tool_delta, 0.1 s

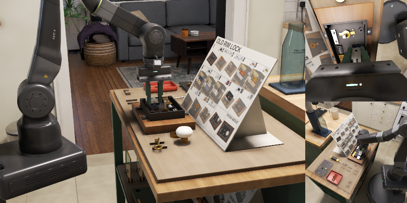R -4 452 1383, 0 100 0, -97 0 -22, 28. Base. Camera 542, -1 31 95, 100 2 0

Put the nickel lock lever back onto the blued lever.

R500501509500500500494
